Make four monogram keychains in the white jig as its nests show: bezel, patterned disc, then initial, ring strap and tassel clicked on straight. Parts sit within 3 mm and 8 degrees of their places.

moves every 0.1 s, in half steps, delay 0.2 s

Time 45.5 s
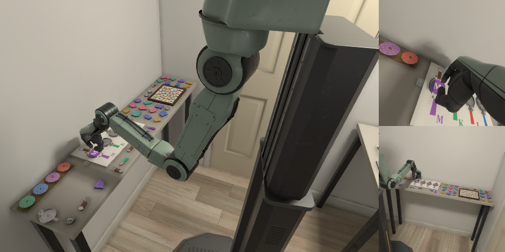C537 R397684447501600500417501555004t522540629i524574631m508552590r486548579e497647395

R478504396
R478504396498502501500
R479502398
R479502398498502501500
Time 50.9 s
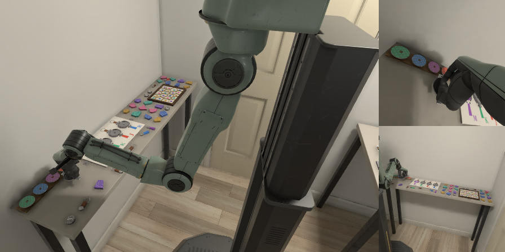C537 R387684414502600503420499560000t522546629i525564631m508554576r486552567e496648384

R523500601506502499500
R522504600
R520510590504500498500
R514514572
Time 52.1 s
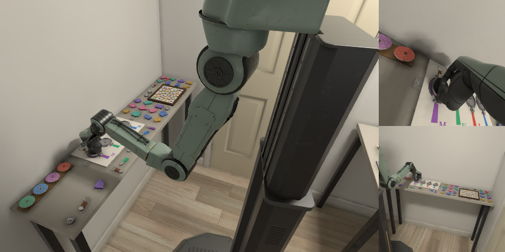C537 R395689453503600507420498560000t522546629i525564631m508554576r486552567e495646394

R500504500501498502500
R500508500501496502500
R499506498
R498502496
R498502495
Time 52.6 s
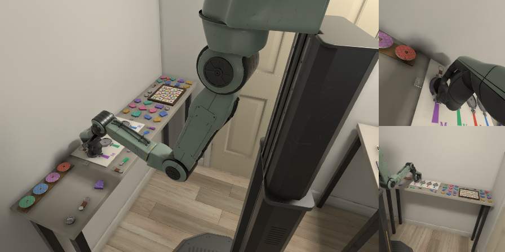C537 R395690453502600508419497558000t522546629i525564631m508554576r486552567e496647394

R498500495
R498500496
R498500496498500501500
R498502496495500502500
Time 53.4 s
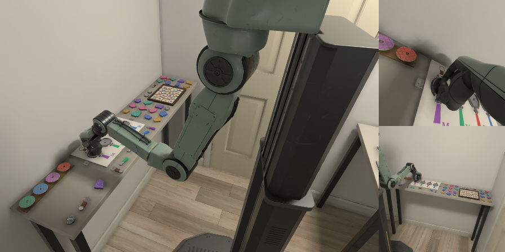C537 R395691452500600503419498559000t522546629i525564631m508554576r486552567e496647395

Rt500499500i500501500
hold
Rt500498500i500501500
Rt500497500i499504500m500499503r500499502
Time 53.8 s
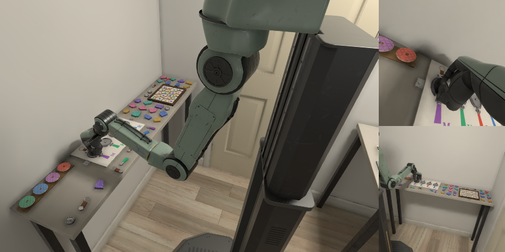C537 R395691452499600501419499559000t522546628i525565631m508554576r486552567e496647395

Rt500494500i499507500m500499507r500498506
Rt500496500m500500507
Rm500500507r500499506
Rt501500500m499500507r500499506
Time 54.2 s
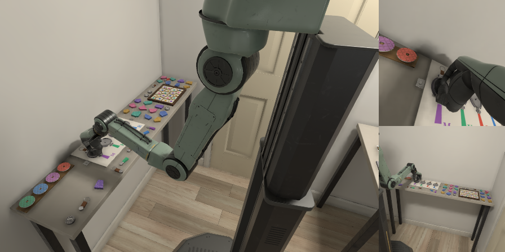C537 R395691452499600501419499559001t522541629i524570631m508552581r486550571e496647395

Rm500499505r500499506
Rm500500503r500499504
Rm500500502
hold
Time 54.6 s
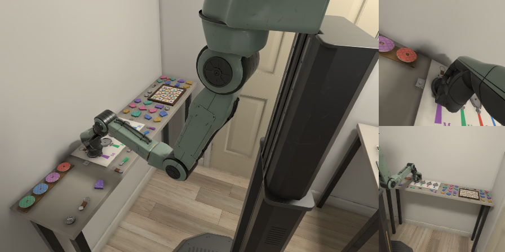C537 R395691452499600501419499559002t522541629i524572631m508552588r486549578e496647395

hold
R500488500
R498474496498502501500t500498500i500501499
R486462484495510504500t500495500i500505499
R472460471489522509500t500492500i499508500
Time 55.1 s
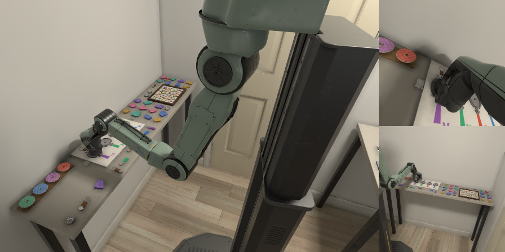C537 R395690452499600501419499559002t523541629i524572631m508552590r486549579e496647395

R458478455484534514500t500490500i499510500
R451496443481542517500t500489500i499511500
R447504438483544521500t499489502i498511501
R447504438484544522500t499491505i498509505
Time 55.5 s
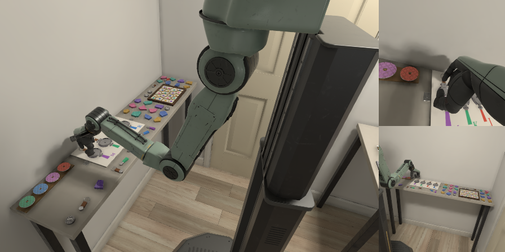C537 R388684444490599492433499574017t522531628i523582630m508552590r486549579e494646394

R453504442485540522500t499494504
R459504450489534520500i499502502
R471504465493524514500
R481502478495516509500
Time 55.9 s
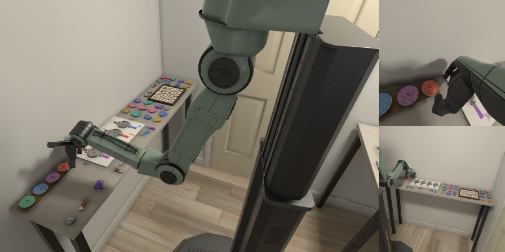C537 R376684431471595487459500591033t521521633i521593635m508552590r486549579e490646389

R492500491498508505500
hold
R502500499
hold
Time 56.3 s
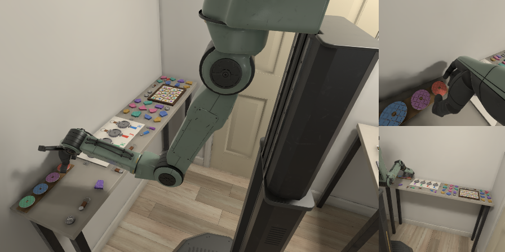C537 R372684427464593488469500595033t521520633i521593635m508552590r486549579e489645387

hold
hold
R495510504
R492520506
R492526506
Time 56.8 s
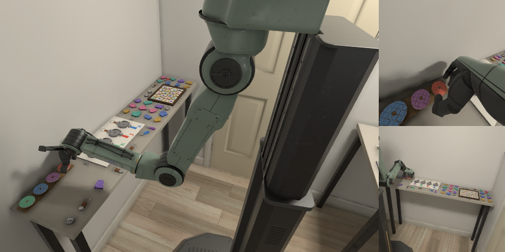C537 R372685426464593488469500595033t521520633i521593635m508552590r486549579e489645387

R495526504t501502497i501498497
R498518501t500502499i500498499
R500508500t500505499i501496499m500500497r500500498
Rt499501500i500499500m500501500r500500501
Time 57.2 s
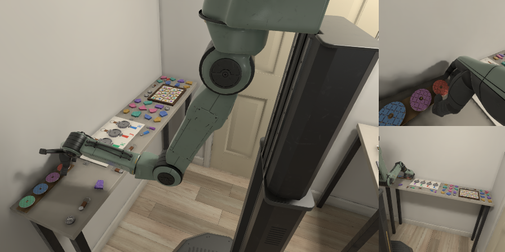C537 R371690428465593488468500595033t522520632i521592634m508552590r486549579e488645388

Rt500501500i501498499m500500499r500499500
R500500500t500499498i500501498m500500502r500500501
Rt501502498i501497498m500500501
R500502500t501503498
Rt501503499i501497499
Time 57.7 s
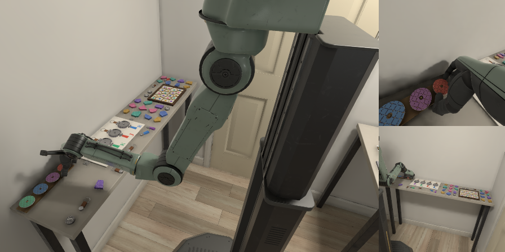C537 R371691428464593488468500595028t521523630i522589631m508552589r486548579e488645388

Rt500498501i500499500
Rt499500500i500497499m500500499r500500499
Rt499503500i500495499m500499496r500500497
Rt500502500i500497499r500500496
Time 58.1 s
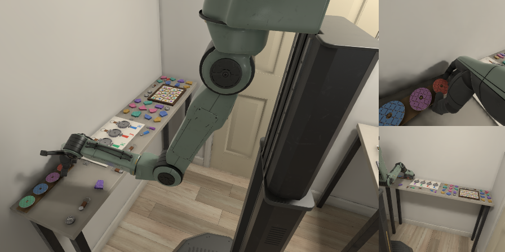C537 R371691428464593488468500595026t522524630i523587631m508553590r486549579e488645388

Rt501505498i501495499m500500496
Rt501506498i501494499m500500496r500500497
Ri501493498m500500496r500500497
Rt500506498i501492498m500500496r500500497
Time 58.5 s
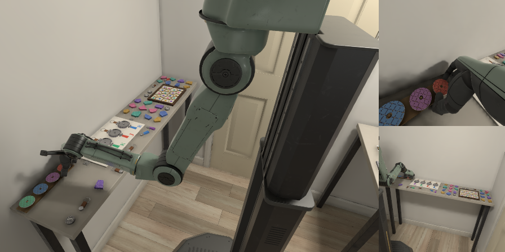C537 R371691428464593488468500595026t522524630i522586631m508552585r486549575e488645388

Rm500500496r500501497
hold
Rm500501497r500501497
R500498500
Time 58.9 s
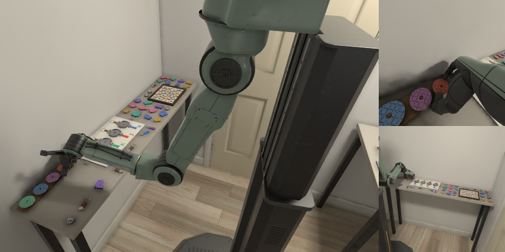C537 R371691428464593488468500595026t523524630i522586631m508552580r486549571e488645388

R500488500m500501498r500501497
R502476504
R513464519501500497500
R527460541
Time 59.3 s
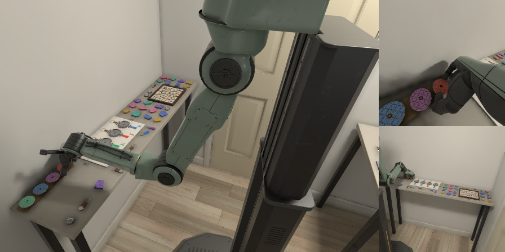C537 R371690428464593488469500595026t523524630i522586631m508553577r486550569e488645388

R542474565502502495500
R551492582501502493500
R556502589501502493500
R556502589501502493500
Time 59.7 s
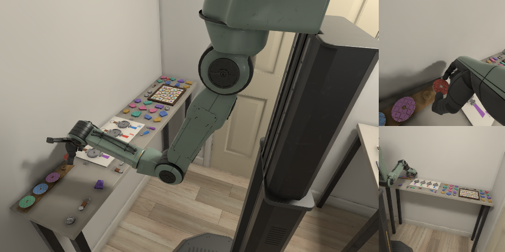C537 R378683438467594490469500595026t523524630i522586631m508553577r486551568e490645390

R556502587503502492500
R556500589503502492500
R556500589503502492500
R555500590504502494500
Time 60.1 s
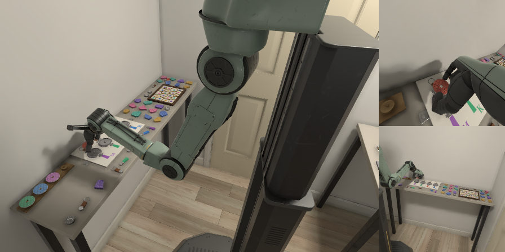C537 R390684458472596491470501595026t523524630i522586631m508553577r486551568e493646395

R554500588504502494500
R555502585503504492500
R551508576503504492500
R541514563502502495500
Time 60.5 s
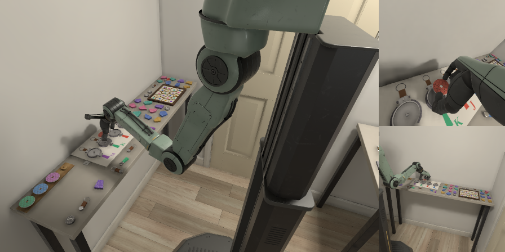C537 R402684478477597493471500596026t523524630i522586631m508553577r486551568e495645401

R523522538
R508524514
R500516500
R499506498502500499500
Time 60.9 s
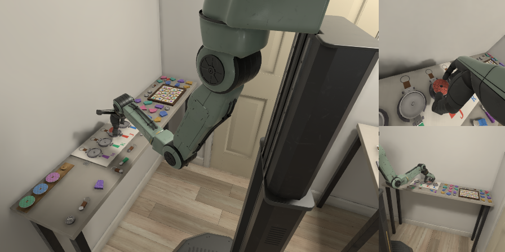C537 R410687489480598493472501596026t523524630i522586631m508553577r486551568e495644406

hold
hold
hold
R502502499
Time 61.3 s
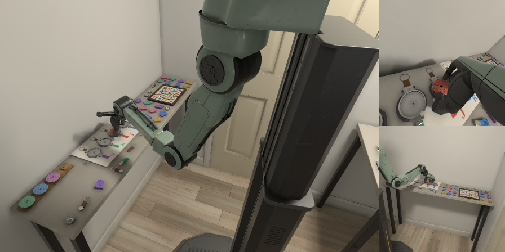C537 R410689489480598494472500596026t523524630i522586631m508553577r486551568e496644406

R503506501
R503508501
R502506499
R500504500t498506498i501492497m500501499r500501500
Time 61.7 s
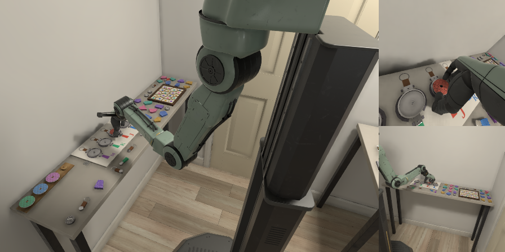C537 R410690489480598494472500596026t523524630i522586631m508553577r486551568e496644406

hold
R497502499
R495500498t500505499i501494498
R496500500t500501499i500498499
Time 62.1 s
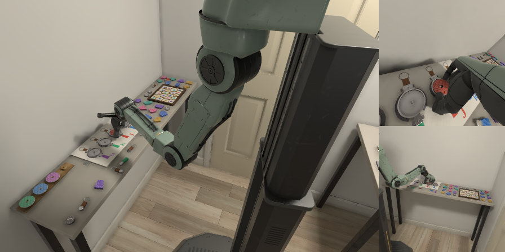C537 R410691489480598494473500596027t521524630i522586631m508554576r486552568e496644406

Rt501500500i500501500
Rt500499500
Rt500498500i500501500
Rt500498500i500502500
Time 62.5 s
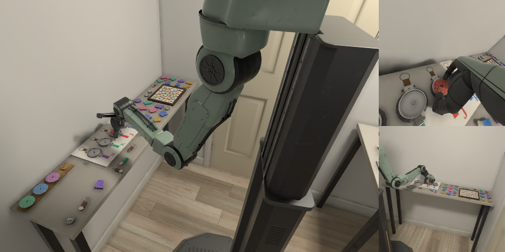C537 R409691489480598494472500596027t522524630i522587631m508554576r486552568e496644406

Rt500496503i500503500
Rt498496505i499504502
Rt498495505
hold
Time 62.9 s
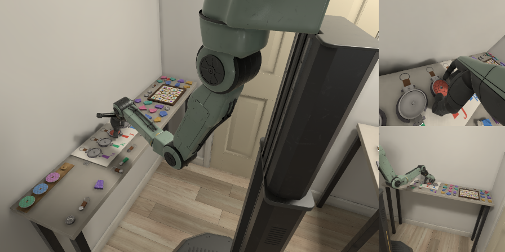C537 R409690489480598494473500596031t521522631i522590631m508554576r486552568e496644406

R501508497t498494503
Rt498493503
Rt497492503
hold
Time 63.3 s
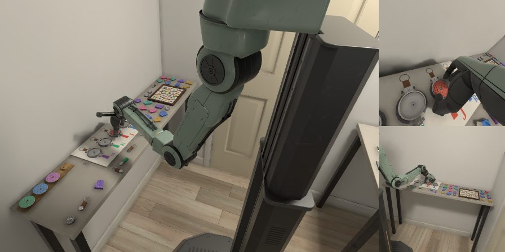C537 R409689490480598494473500596032t520522633i521592633m508554576r486552568e495644406

Rt498491502
R502510495t498491502
R502500495t498490502
R499484494t500497501i499501502m500499504r500499503
R488466477t502505498m500498508r500497507
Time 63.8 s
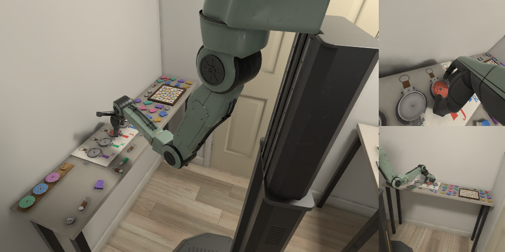C537 R409690490480598494472501596037t519517635i521592633m508554576r486552568e495644406

R475464454501502502500t503507497i500500501m500498509r500497508
R463478431500502504500m500499508r500498507
R454494415498502505500m500500506r500500505
R449500409497504503500
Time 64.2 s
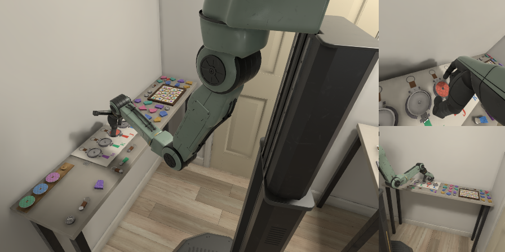C537 R408685486480598494473500596037t520516635i521593635m508552582r486549573e495644404

R448502407497504503500r500500502
R448504407498502505500
R449502409498502505500
R449502409498502505500m500500501
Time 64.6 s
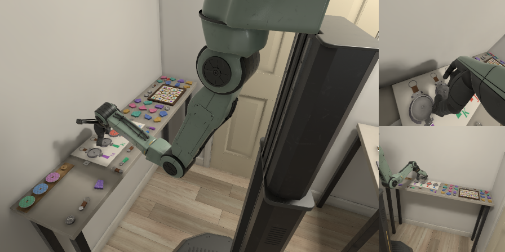C537 R397683467477597494476500597033t521520633i521592635m508552589r486549579e494646397

R448502407498502505500
R448502407498504505500
R449502409498504505500
R451504408498502505500
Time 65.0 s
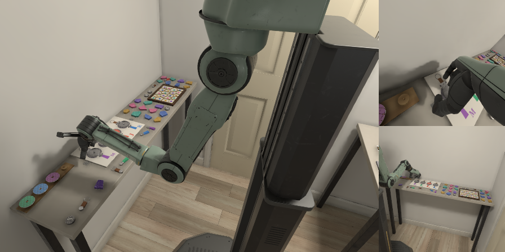C537 R385684444472596494478500598033t521520633i521592635m508552590r487548579e491646391

R451502408498502505500
R456500419
R461502432499502503500
R472502451
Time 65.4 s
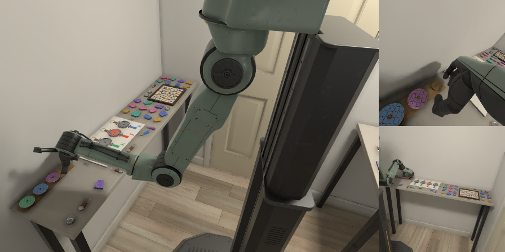C537 R374684424468595494481500598033t521520633i521592635m508552590r487548579e486644385

R484500468499500503500
R493500484
R498498496498500501500
hold
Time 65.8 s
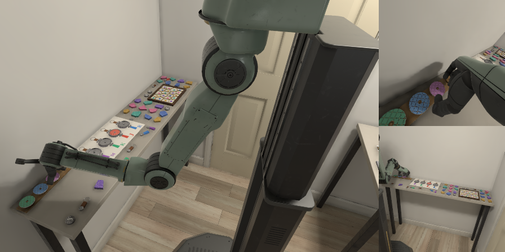C537 R367685412467594494482499598033t521520633i521592635m508552590r487548579e481642382

hold
hold
R495510504
R491520508
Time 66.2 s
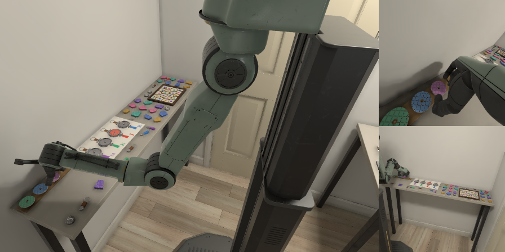C537 R367685412466594494482500598033t521520633i521592635m508552590r487548579e481642382

R492526508
R495526504t500502497i500498497
R498520501t500502500i500498500m500500499
R500510500t500505499i500496499m500500497r500500498
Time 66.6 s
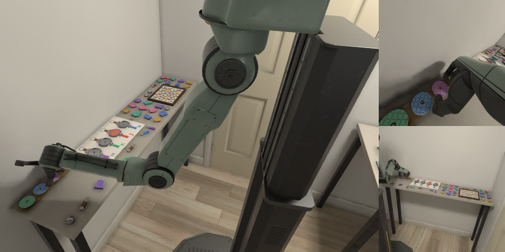C537 R365688413466594494482500598033t521520633i521592635m508552590r487548579e480642382

Rt500501499i500501500m500501500r500500501
Rt500501500i500498499m500501500r500500499
Rt500503500i500497499m500500497r500501497
Rt501505499i501494498r500500496
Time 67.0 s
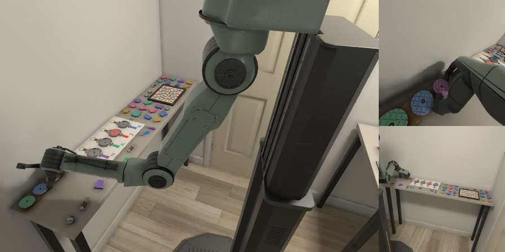C537 R365691413466594494482500598029t521523631i521590633m508553589r487548579e480642382

R500502500t501503499i501497498m500500496r500500496
Rt500501499i500499499m500500496r500500497
R500502500t500503497i500497498m500500496r500501497
Rm500500497
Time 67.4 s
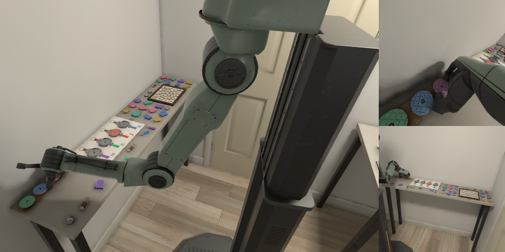C537 R365691413466594494482500598025t522525631i522587632m508553585r487548575e480642382

Rt501505497i501495498
Rt501506498m500500499r500501499
Ri501494498m500500498r500501498
Rt500507498i501493498m500501497r500501497
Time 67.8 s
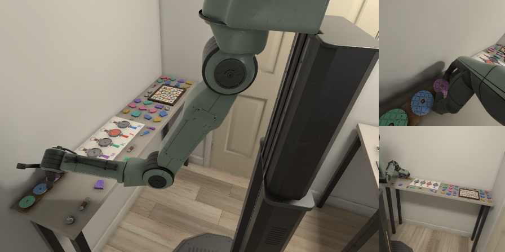C537 R365691413466594494482500598026t522525629i522587631m508553581r487549572e480642382

hold
R500498500m500501498r500501498
R500488500
R503476503
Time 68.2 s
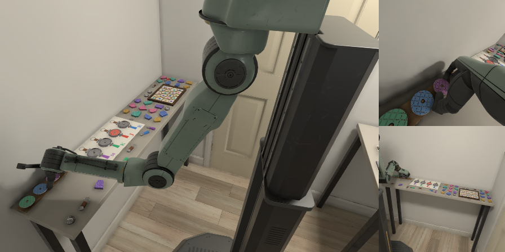C537 R365691413466594494482500598026t522525629i522587631m508554578r486551569e480642382

R514464518501500497500
R527462536502500495500
R543476558501500493500
R557492575500502491500m500500499r500500499
